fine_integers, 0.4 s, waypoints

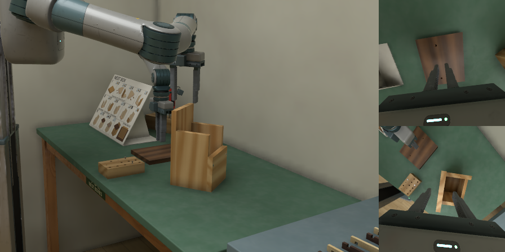R 560 -113 301, 3 7 -100, 85 -52 -1, 70. L 503 158 77, 0 0 -100, 40 -92 0, 20. Base. Camera 325 -1676 599, 16 96 -25, 99 -15 3
55968,-11316,30112,-26999,-15080,-937,6982,50263,15809,7688,-30741,-6428,-43,1978,0,0,0

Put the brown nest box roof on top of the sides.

55977,-11317,30113,-27001,-15077,-935,6982,50499,15534,3129,-30719,-6528,-23,1978,0,-8,0
